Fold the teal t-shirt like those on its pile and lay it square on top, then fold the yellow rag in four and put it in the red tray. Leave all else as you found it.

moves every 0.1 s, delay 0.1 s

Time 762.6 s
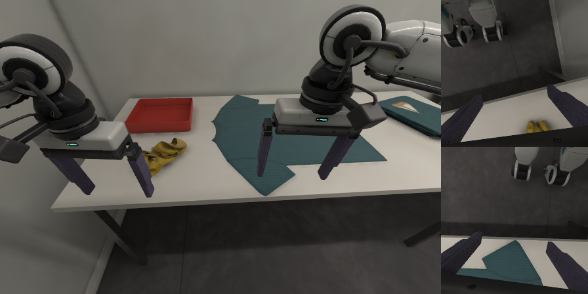C542 R535576315500600500400500505128e602520282 L439583307500600500400500505128e373530274 E503542

hold
E490497
E466490
E433481
E401472
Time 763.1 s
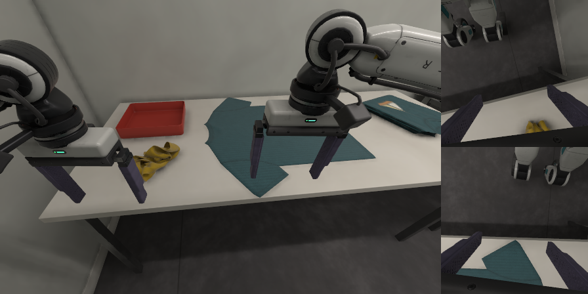C539 R520577320500600500401500488128e591521299 L426584296500600500401500487128e367531251 E493539

E380465
E373463
E384466
E409474
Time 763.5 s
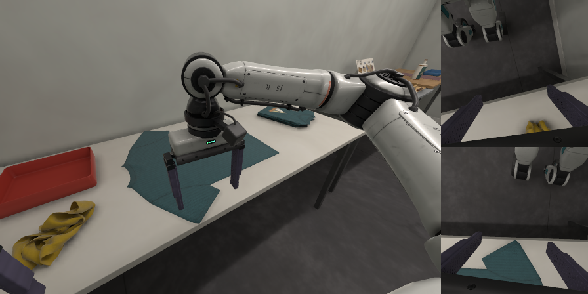C531 R476580319500600500417500444128e549524333 L404587256500600500417500444128e371534189 E466531

E444484
hold
hold
hold
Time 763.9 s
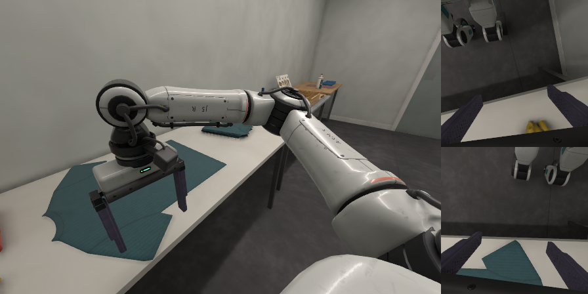C528 R459581314500600500429500429128e528526341 L400588237500600500430500429128e381535166 E455528

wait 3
E502501
E518507
E548518
E582531
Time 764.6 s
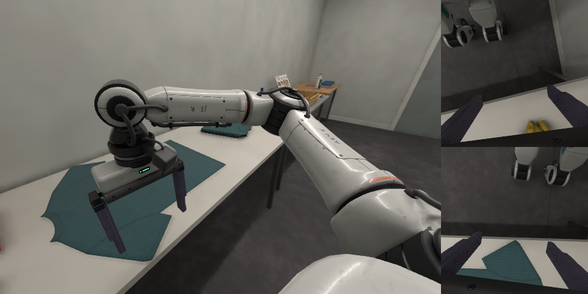C529 R462581315500600500427500432128e532525340 L401587241500600500427500432128e379535170 E457529

E609542
E623547
E619545
E598537
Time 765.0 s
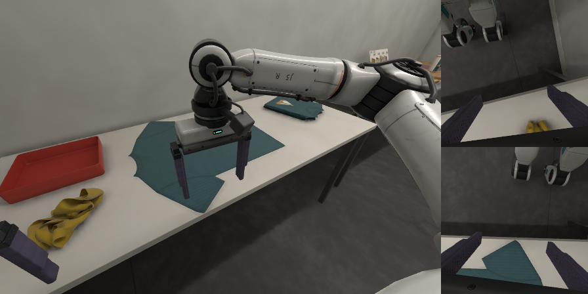C539 R505577322500600500404500471128e578521314 L416584283500600500404500471128e365531229 E484539

E564524
hold
hold
hold
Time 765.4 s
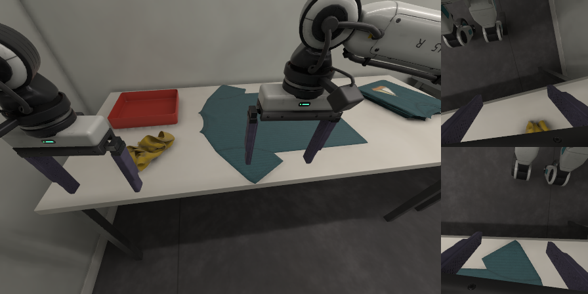C545 R530575318500600500400500499128e599519289 L434581304500600500400500499128e371529267 E500545

hold
hold
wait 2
B500500497
B500500491
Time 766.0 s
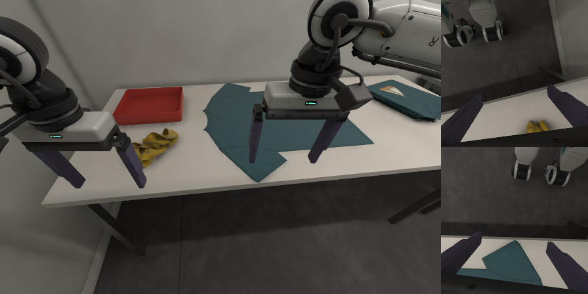C545 R531575317500600500400500500128e599519288 L435581305500600500400500499128e371529268 E500545

B500500482
B500500474
R501500500 L501500500 B500500467
B500500460
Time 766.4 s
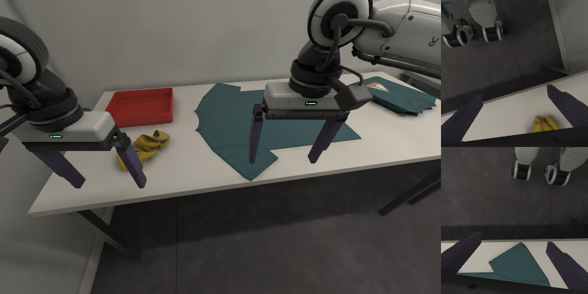C545 R531575317500600500400500500128e599519288 L435581305500600500400500499128e371529268 E500545

B500500453
B500500446
B500500441
L501500501 B500500436
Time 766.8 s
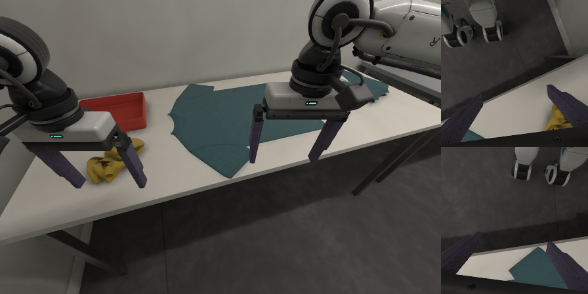C545 R531575317500600500400500500128e599519288 L435581305500600500400500499128e371529268 E500545

R501500499 B500500431
B500500426
B500500423
B500500421
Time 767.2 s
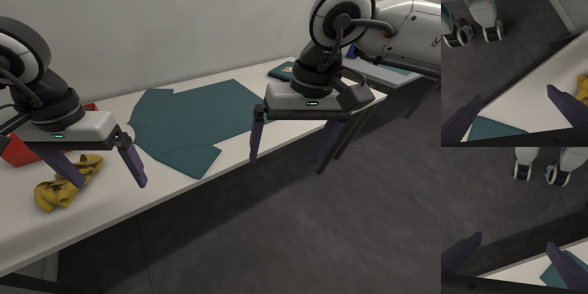C545 R531575317500600500400500500128e600519288 L435581305500600500400500499128e371529268 E500545

B500500419
B500500418
B500500418
B500500419
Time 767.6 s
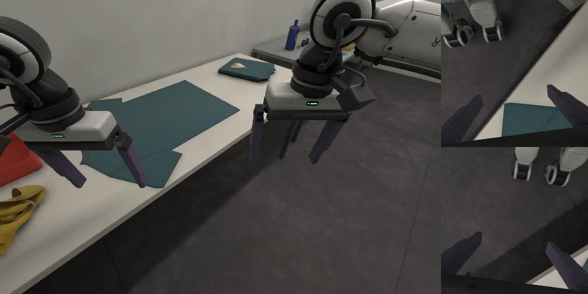C545 R531575317500600500400500500128e600519288 L435581305500600500400500499128e371529268 E500545

B500500420
B500500422
B500500424
B500500428
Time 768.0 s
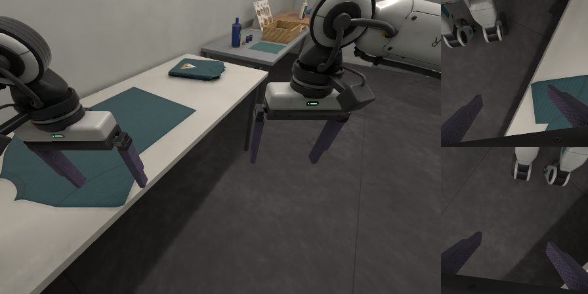C545 R531575317500600500400500500128e600519288 L435581305500600500400500499128e371529268 E500545

B500500433
B500500438
B500500443
B500500449
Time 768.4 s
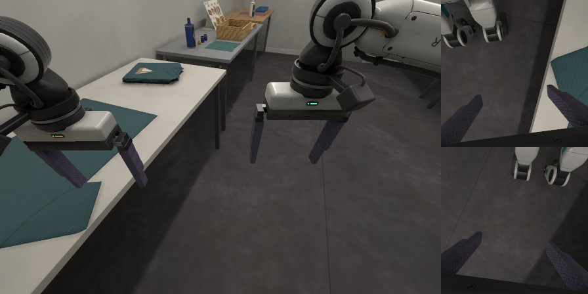C545 R531575317500600500400500500128e600519288 L435581305500600500400500499128e371529268 E500545

B500500456
R499500501 L499500499 B500500463
B500500470
B500500478
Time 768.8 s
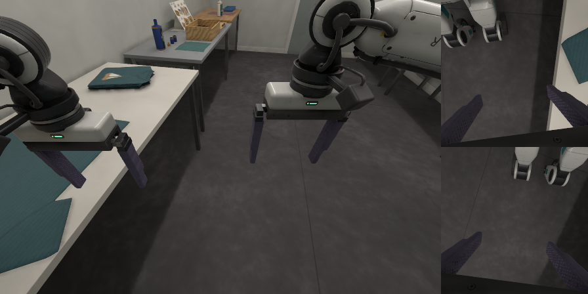C545 R531575317500600500400500500128e599519288 L435581305500600500400500499128e371529268 E500545

B500500486
R499500500 L499500500 B500500493
B504500498
B511500500
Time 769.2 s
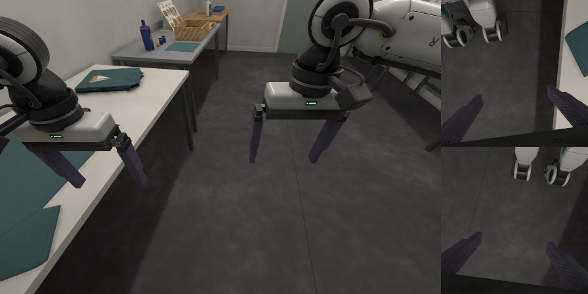C545 R531575318500600500400500500128e599519288 L435581305500600500400500499128e371529268 E500545

B521500500
B531500500
B539500500
B546500500
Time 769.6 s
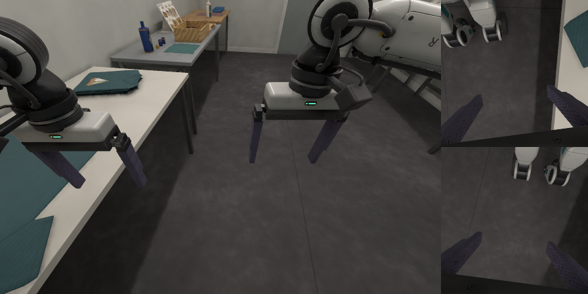C545 R531575317500600500400500500128e599519288 L435581305500600500400500499128e371529268 E500545

B553500500
B559500500
B563500500
B566500500
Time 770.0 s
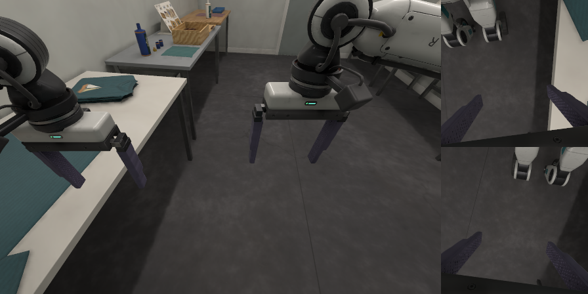C545 R531575317500600500400500500128e599519288 L435581305500600500400500499128e371529268 E500545

B568500500
B569500500
B567500500
B565500500
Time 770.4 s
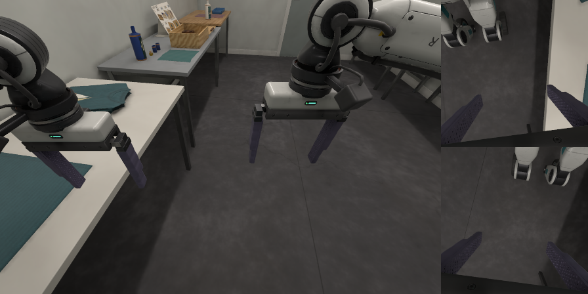C545 R531575317500600500400500500128e599519285 L435581305500600500400500499128e371529264 E500545

B561500500
B557500500
B551500500
B543500500
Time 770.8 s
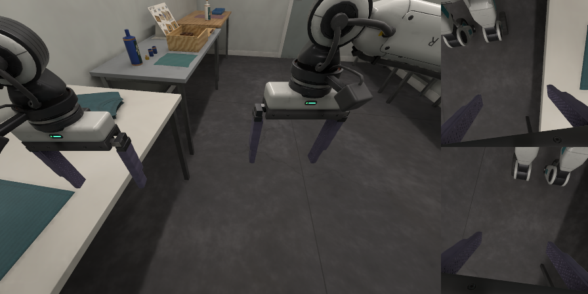C545 R531575317500600500400500500128e599519288 L435581305500600500400500499128e371529268 E500545

B535500500
B527500500
B518500500
B509500500
